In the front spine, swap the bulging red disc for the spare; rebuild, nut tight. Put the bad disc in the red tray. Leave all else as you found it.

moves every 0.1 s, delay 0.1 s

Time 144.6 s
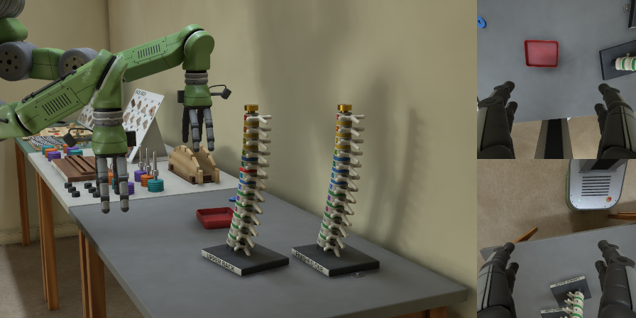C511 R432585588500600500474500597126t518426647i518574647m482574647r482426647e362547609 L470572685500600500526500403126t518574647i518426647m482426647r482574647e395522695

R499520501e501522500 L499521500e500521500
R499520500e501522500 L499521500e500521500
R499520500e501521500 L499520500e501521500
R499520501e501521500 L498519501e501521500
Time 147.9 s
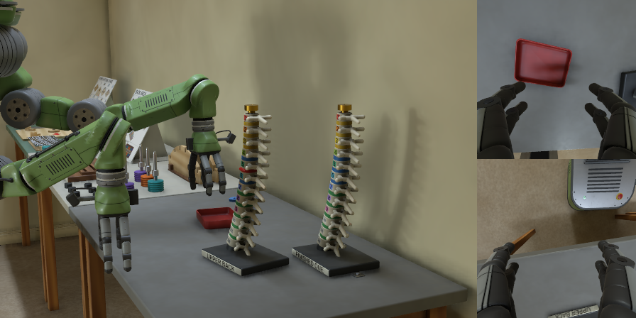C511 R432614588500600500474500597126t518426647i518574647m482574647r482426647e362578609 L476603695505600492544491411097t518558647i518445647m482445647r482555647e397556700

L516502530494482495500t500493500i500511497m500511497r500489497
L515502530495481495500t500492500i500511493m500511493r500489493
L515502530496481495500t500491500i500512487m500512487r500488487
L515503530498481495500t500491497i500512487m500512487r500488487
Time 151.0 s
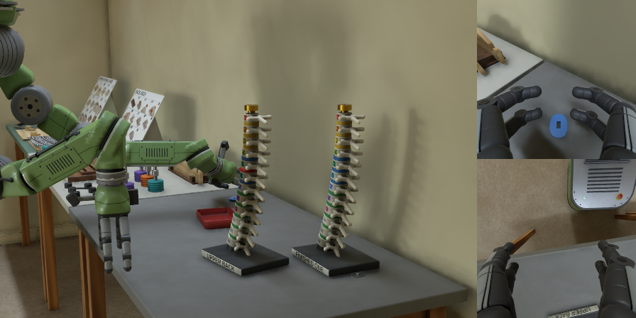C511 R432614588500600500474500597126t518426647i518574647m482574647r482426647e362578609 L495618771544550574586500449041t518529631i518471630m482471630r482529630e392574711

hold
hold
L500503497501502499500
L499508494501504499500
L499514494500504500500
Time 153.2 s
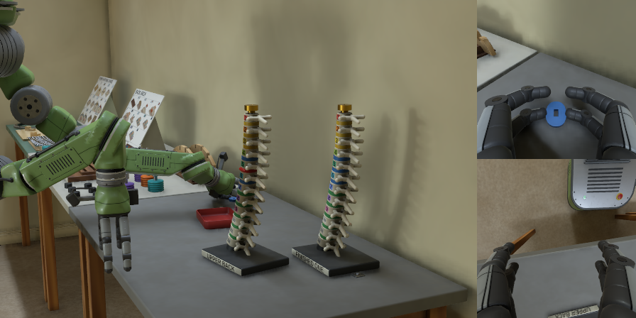C511 R432614588500600500474500597126t518426647i518574647m482574647r482426647e362578609 L495626768549550572583500444019t518520630i518485629m482478631r482521631e390576711

Li500504498
L499498500500500500500
L499491500
L500483498
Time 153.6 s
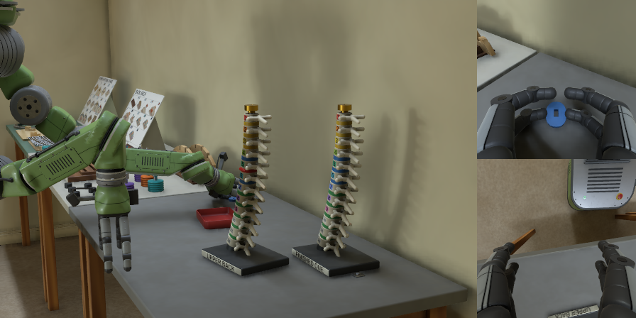C511 R432614588500600500474500597126t518426647i518574647m482574647r482426647e362578609 L495626768549550571582500443010t518517628i518492626m482479630r482521631e390576711

L500476488499502500500
L501472474499505500500
L502474458499508501500
L503479446499510501500
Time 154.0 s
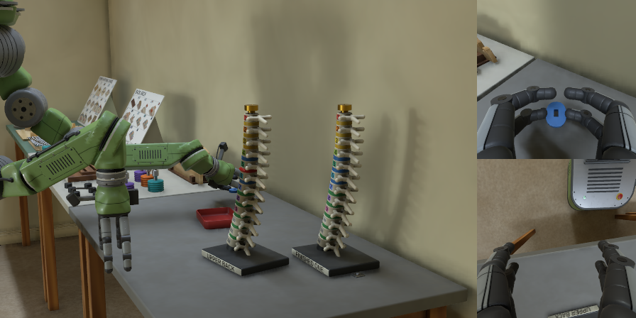C511 R432614588500600500474500597126t518426647i518574647m482574647r482426647e362578609 L495616763552551569580499440010t518517628i518492626m482479630r482521631e387577709

L503483441498511500500
L502485439498511500500
L500488438498512500500
L498491438498513499500
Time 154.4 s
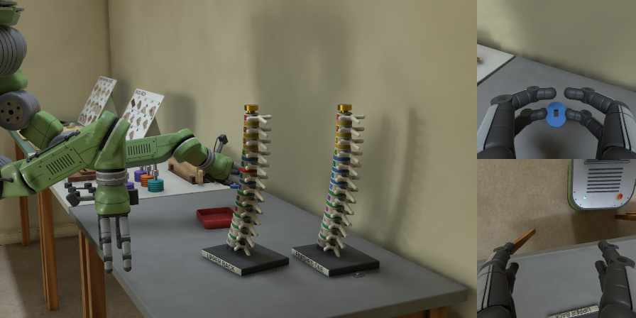C511 R432614588500600500474500597126t518426647i518574647m482574647r482426647e362578609 L497609737562552559570499428010t518517628i518492626m482479630r482521631e382578702

L496494438497514498500
L494496438497514498500
L492500437498513498500
L490503438499513498500
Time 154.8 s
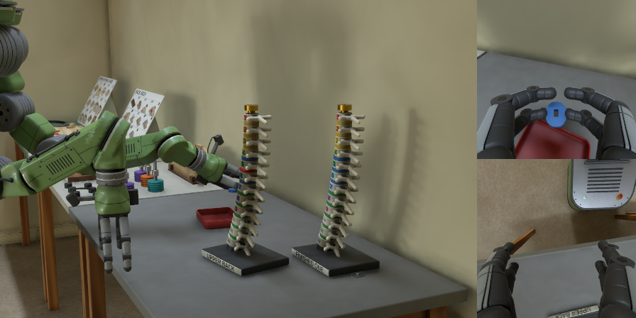C511 R432614588500600500474500597126t518426647i518574647m482574647r482426647e362578609 L497606710573553544554495416010t518517628i518492626m482479630r482521631e376580696

L486507440500513499500
L482511441501512499500
L478516443502511499500
L476518445503511500500
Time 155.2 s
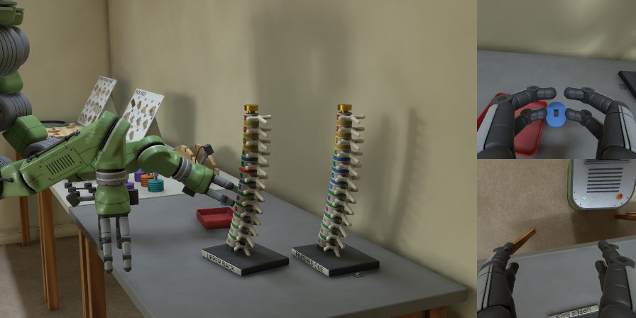C511 R432614588500600500474500597126t518426647i518574647m482574647r482426647e362578609 L492609682581551530538494408010t518517628i518492626m482479630r482521631e369582692

L477517452504509500500
L480517460503507500500
L487521474502505500500
L493524487501503500500
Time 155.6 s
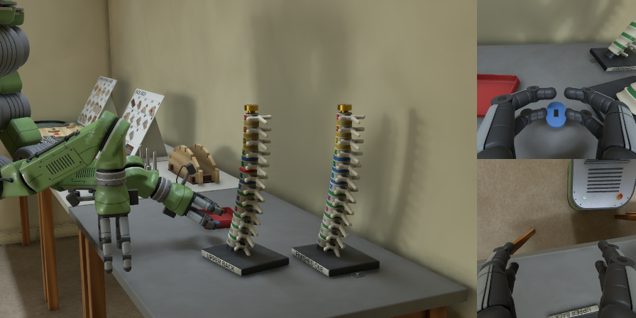C511 R432614588500600500474500597126t518426647i518574647m482574647r482426647e362578609 L483616660584550521525499403010t518517628i518492626m482479630r482521631e365584688

L497520496
L499513500
L499506501
hold
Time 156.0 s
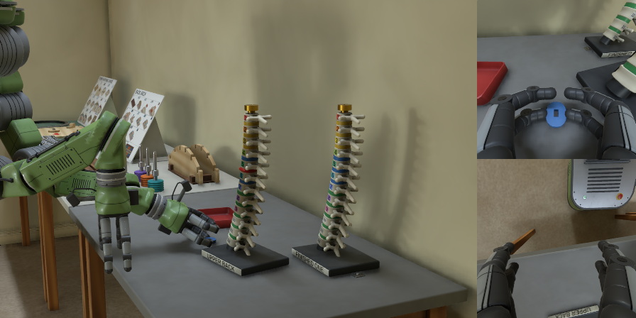C511 R432614588500600500474500597126t518426647i518574647m482574647r482426647e362578608 L481625657585550520523500403010t518517628i518492626m482479630r482521631e365585687

hold
hold
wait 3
Lt500503501i500495502m500508496r500492496
Lt500508503i500486504m500499499r500501499
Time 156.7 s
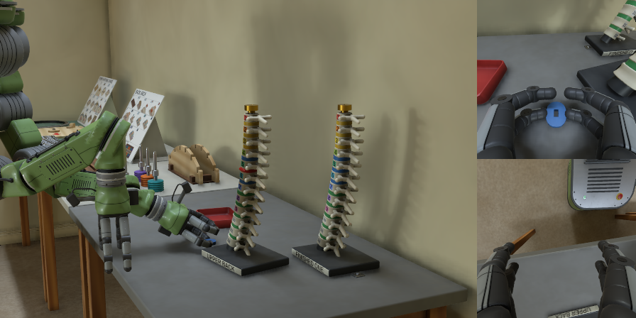C511 R432614588500600500474500597126t518426647i518574647m482574647r482426647e362578608 L481626657584550520523500403010t518517628i518492626m482479630r482521631e365585687

Lt500512504i500480504m500492500r500508500
Lt500510503i500483503m500491500r500509500
L499498500m500492500r500508500
L499490500t500502500m500496500r500504500
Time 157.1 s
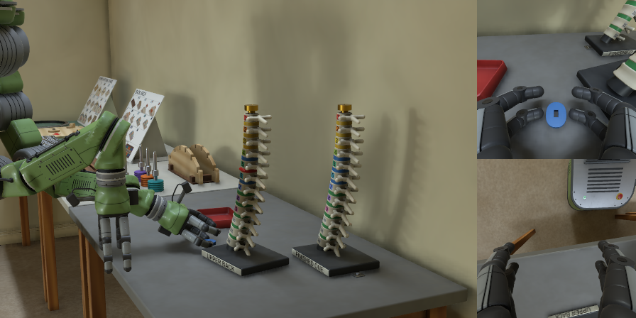C511 R432614588500600500474500597126t518426647i518574647m482574647r482426647e362578609 L481626657584550520523500403040t518529632i518473630m482472630r482528631e365585687

L499480501t500500499m500499500r500501500
L499469501
L499462500
L499469500
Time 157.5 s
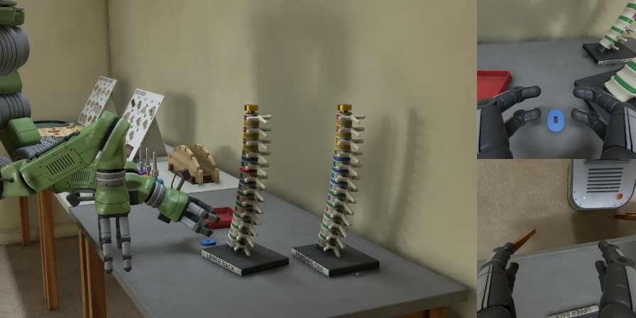C511 R432614588500600500474500597126t518426647i518574647m482574647r482426647e362578609 L481615657585550520522500403044t518530631i518470631m482470630r482530630e364584687

L500480501
L500491501500500500500
L499497501
hold
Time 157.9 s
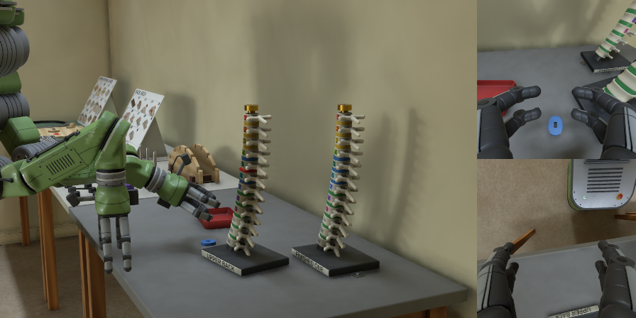C511 R432614588500600500474500597126t518426647i518574647m482574647r482426647e362578608 L481608657584550519522500403043t518530631i518470631m482470630r482530630e364583687

hold
L499499500
R499496501 L499496500
R499490501e500490500 L499490500e500494500
R499483501e499482500 L499483501e500485500
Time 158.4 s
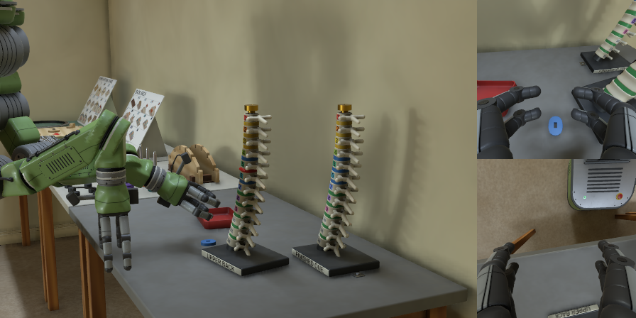C511 R432613588500600500474500597126t518426647i518574647m482574647r482426647e362577608 L481607657584550520522500403043t518530631i518470631m482470630r482530630e364583687

R498478501e500478500 L499477501e500479500
R499474500e501476500 L499474501e500478500
R499473500e501475500 L499473500e501477500
R499474501e500476500 L499475500e500477500
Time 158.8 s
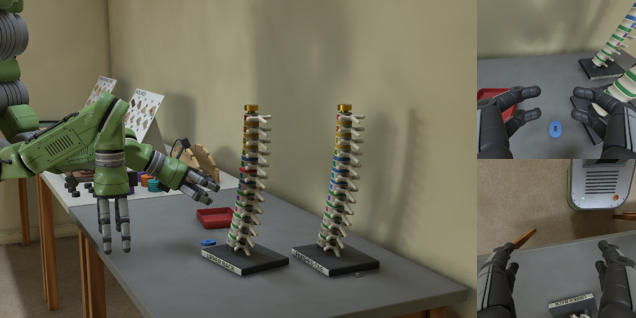C511 R432603588500600500474500597126t518426647i518574647m482574647r482426647e362568609 L481597657585550519522500403043t518530631i518470631m482470630r482530630e364575687

R499477501e500478500 L499478501e500478500
R499477500e500478500 L499477501e500478500
R499478500e500478500 L499478501e500478500
R499478500e500478500 L498477500e500478500
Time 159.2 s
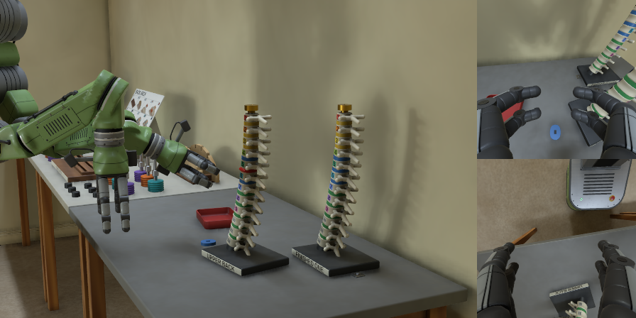C511 R432592588500600500474500597126t518426647i518574647m482574647r482426647e362558608 L481587657585550519522500403043t518530631i518470631m482470630r482530630e364565687

R499478501e500478500 L498478500e500478500
R499477501e500478500 L499477500e500477500
R499477501e500478500 L499477501e500478500
R499478501e500479500 L499478501e500479500
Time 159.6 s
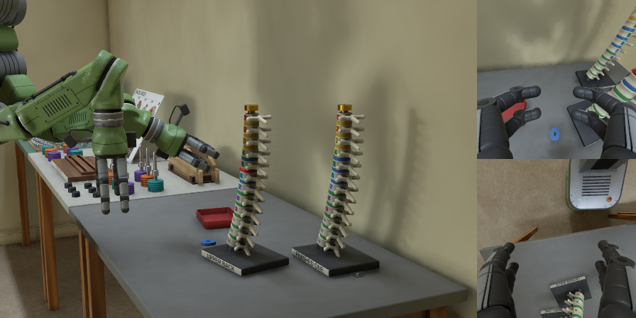C511 R432583588500600500474500597126t518426647i518574647m482574647r482426647e362548608 L481577656585550520522500403043t518530631i518470631m482470630r482530630e364555687

R498482501e499482500 L499482501e500480500
R498488500e499487500 L499488501e500483500
hold
hold
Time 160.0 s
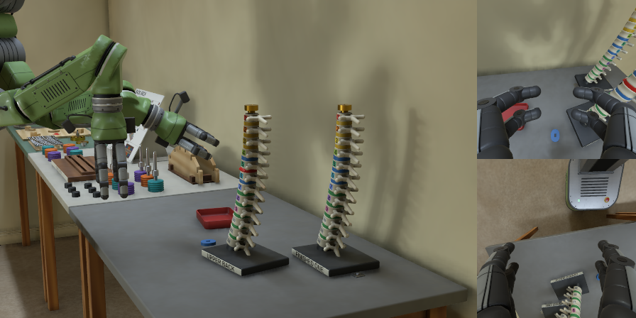C511 R432576588500600500474500597126t518426647i518574647m482574647r482426647e362540609 L481571657584550520522500403043t518530631i518470631m482470630r482530630e364547687

R499499501
hold
hold
hold
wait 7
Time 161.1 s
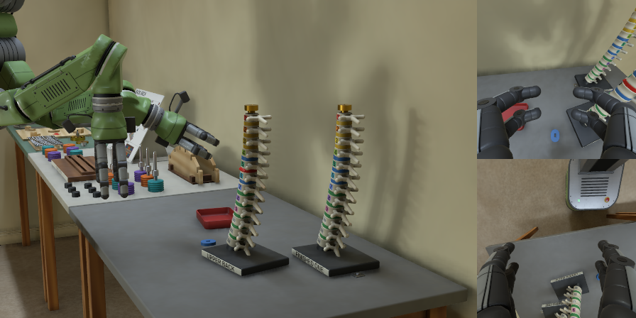C511 R432576588500600500474500597126t518426647i518574647m482574647r482426647e362540609 L481571657585550520522500403043t518530631i518470631m482470630r482530630e364546687

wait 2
Lt500505506i500494506m500495506r500505506
Lt500516512i500481514m500482514r500518514
Lt500531516i500466516m500467516r500534516
Lt500534510i500464509m500464509r500536509
Lt500527503i500475502m500475502r500525502
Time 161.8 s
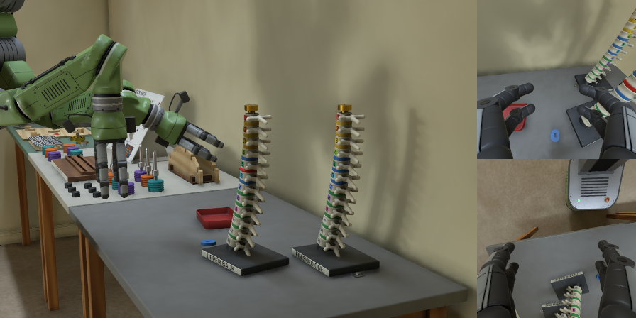C511 R432576588500600500474500597126t518426647i518574647m482574647r482426647e362540609 L481571657584550520522500403080t518547644i518451644m482451644r482549644e364546687

hold
hold
hold
R501502496496497501500t500503500i500498500m500498500r500502500 L502499501500501499500t500495500i500504501m500504501r500496501
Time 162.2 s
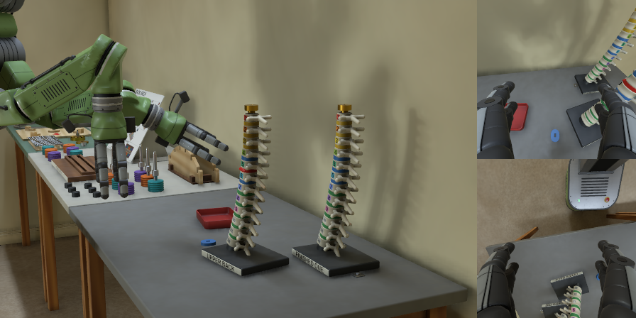C511 R432576588500600500474500597126t518426647i518574647m482574647r482426647e362540609 L481571657585550520522500403126t518574647i518426646m482426646r482574646e364546687

R505505490491494502500t500508500i500492500m500492500r500508500e505499498 L507498501500502498500t500489500i500509500m500510500r500490500
R513508482483489502500t500512500i500488500m500488500r500512500e507497497 L514498501501504496500t500488500i500512500m500513500r500487500
R522509474475484502500t500510500i500489500m500489500r500511500 L520499500501506494500t500490500i500511500m500512500r500489500
R538502470468479499500t500508500i500489500m500489500r500511500 L526500500501508492500t500494500i500511500m500512500r500489500
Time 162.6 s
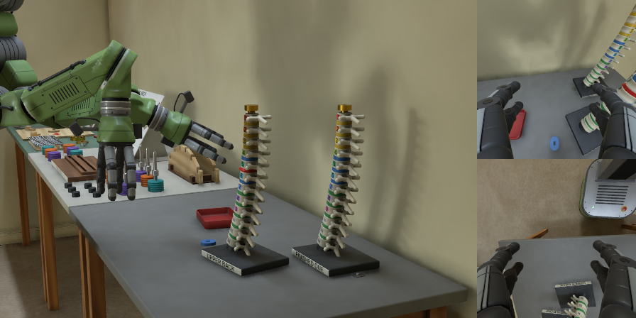C511 R436579582498598481462517591111t518436647i518564647m482564647r482436647e364540608 L486570657587546516518501402109t518562647i518437647m482438647r482562647e366546687

R552493471464476496500t500506500i500489500m500489500r500511500 L529499500500510491500t500495500i500511500m500512500r500488500
R560482477466476492500t500505500i500489500m500489500r500511500 L528499500499511490500t500496500i500511500m500512500r500489500
R561474484470477489500t500505500i500489500m500489500r500511500 L525500500499511491500t500494500i500511500m500512500r500489500
R559466491473479487500t500507499i500489496m500489496r500511496 L521500500499512491500t500493500i500511500m500512500r500488500
